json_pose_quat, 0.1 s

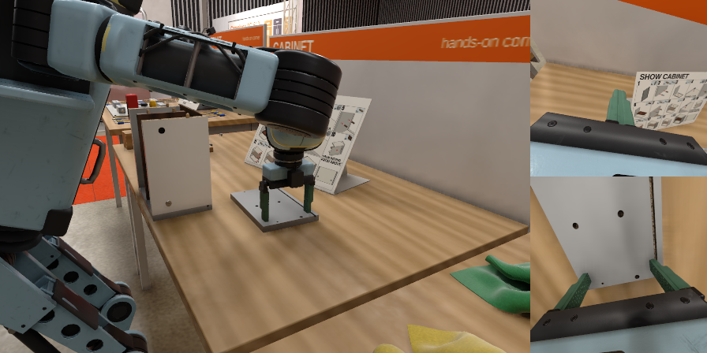R 466 -195 788, 0 0 -100, 100 -5 0, 104. L 590 393 1087, 87 -7 -49, -8 -100 -1, 0. Base. Camera 64 -825 1139, 45 83 -33, 88 -47 1
{"right": {"position": [0.466, -0.195, 0.788], "rotation": [0.000, 0.726, 0.688, 0.000], "gripper": 0.104}, "left": {"position": [0.590, 0.393, 1.087], "rotation": [0.017, 0.864, -0.036, 0.503], "gripper": 0.000}, "base": [0.000, 0.000, 0.000]}

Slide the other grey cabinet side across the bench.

{"right": {"position": [0.469, -0.157, 0.774], "rotation": [-0.003, 0.720, 0.694, -0.002]}, "left": {"position": [0.592, 0.393, 1.085], "rotation": [0.018, 0.864, -0.036, 0.502]}}
